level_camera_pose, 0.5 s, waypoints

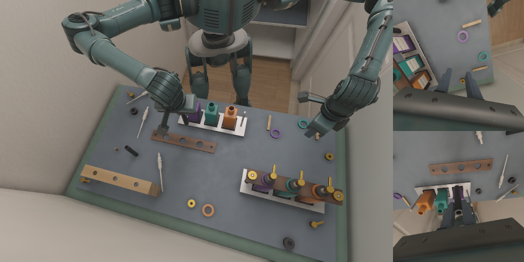R -96 550 308, 3 97 26, -99 0 12, 16. L 320 603 251, 1 100 0, 70 -1 72, 32. Base. Camera 783, -8 91 40, 100 9 0
R476638327503597526401500512016 L580651313501600500570499572032 B500500500

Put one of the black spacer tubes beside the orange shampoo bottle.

R522626334506597526402500520012
